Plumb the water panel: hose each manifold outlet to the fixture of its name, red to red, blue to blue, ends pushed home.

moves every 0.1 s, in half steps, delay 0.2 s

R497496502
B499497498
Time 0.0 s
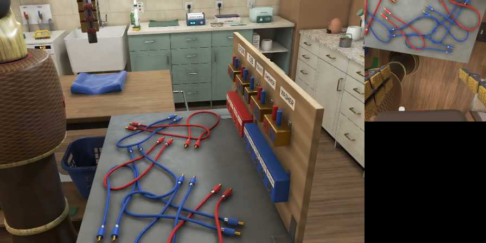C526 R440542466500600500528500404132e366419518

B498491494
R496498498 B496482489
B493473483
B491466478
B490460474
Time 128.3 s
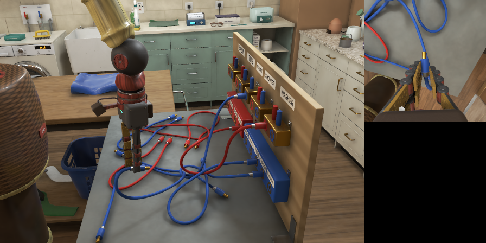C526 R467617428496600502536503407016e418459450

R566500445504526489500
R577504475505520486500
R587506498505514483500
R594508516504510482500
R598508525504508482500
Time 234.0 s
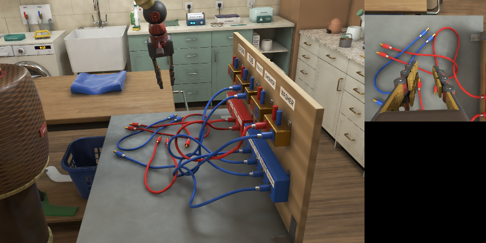C526 R474610567503597523597492523031e414459524

R400538518495418507500
R408534516497424505500
R423528512497436502500
R438522508497448502500
R455514505497464502500
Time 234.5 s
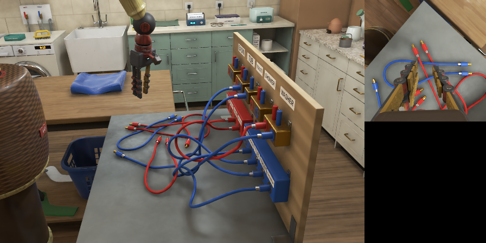C526 R449621573484598514557498582031e411465533

R471508502498478501500
R487502500500490500500
hold
hold
R498500497
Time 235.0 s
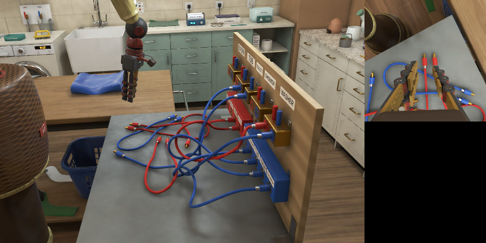C526 R441624574481598507536500593031e409466537

R498514497
R500534497500498500500
R502562496
R502584496
R498594497
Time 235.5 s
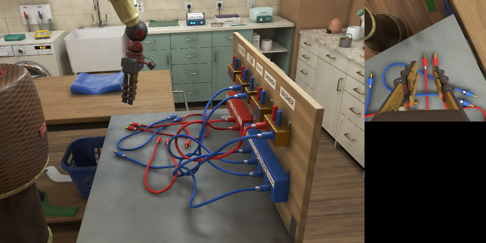C526 R442629574480598507535500594031e412472539

R494590499
R489576499502500499500
R487560500
R490538500
R493524498
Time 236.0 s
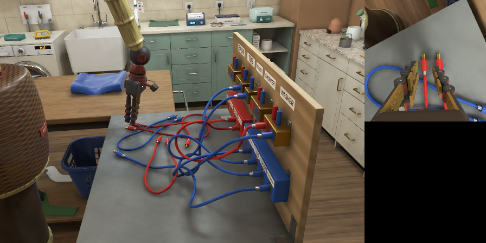C526 R441653574480598507535501594031e418490544

R503512498
R506506495
R509502495
R506500495
R502498496
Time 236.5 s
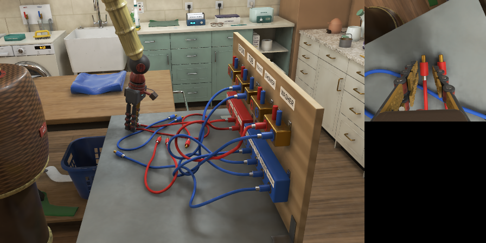C526 R441658574480598507535500594031e420494544

hold
R499498498
hold
hold
R502496496
R506496495500498500469
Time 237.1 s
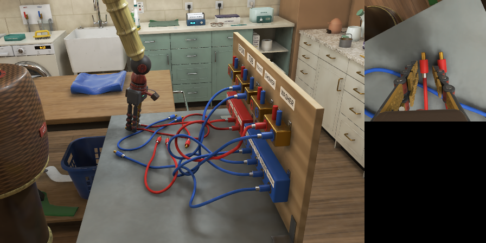C526 R442659574480598507535500594031e420495544

hold
hold
hold
hold
hold
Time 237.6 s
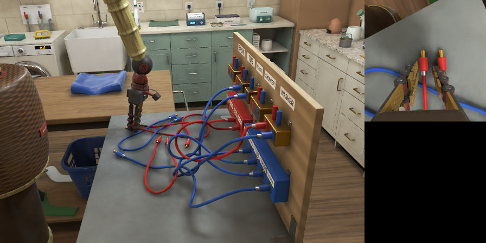C526 R443659573480598507534500594025e420495543

hold
hold
hold
hold
hold
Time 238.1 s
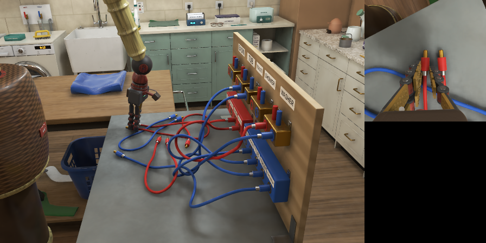C526 R443659573480598507534500594016e420495543

hold
R499490498500502500500
R502482499500504500500
R504472502502508499500
R505464503502512499500
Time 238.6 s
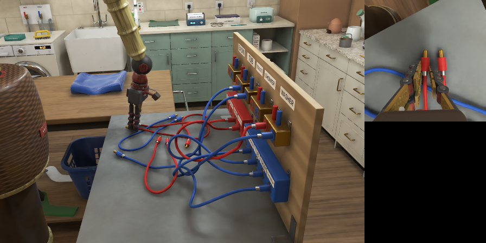C526 R443657573480598507535500593016e420494543

R509456508500522500500
R511450511498532501500
R518448519500546500500
R520450525500558500500
R523454530500570500500
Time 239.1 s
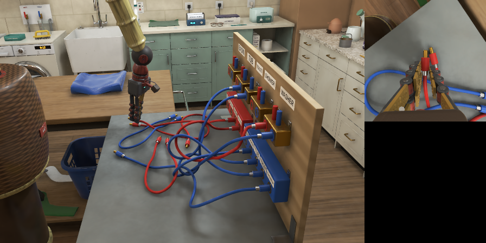C526 R446647576483598512557500582016e418485541

R527460532500576500500
R531466529500582500500
R534472527503586500500
R541474524502586499500
R544476517502586499500
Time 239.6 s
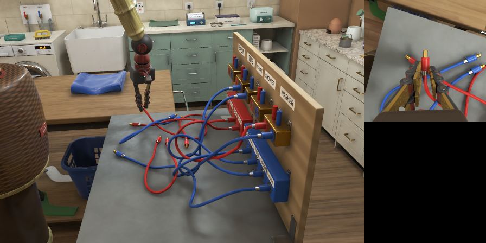C526 R454638585494598520597500525016e416478541

R550480512502586499500
R555484505502584499500
R556488497500578500500
R558488493502572499500
R562488485502568499500
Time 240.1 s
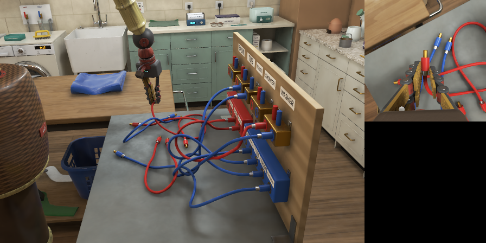C526 R468634588510598519588500452016e417475543

R570488479499568498500
R578488470499568498500
R587490462499564498500
R594494457502558499500
R595498459502552499500
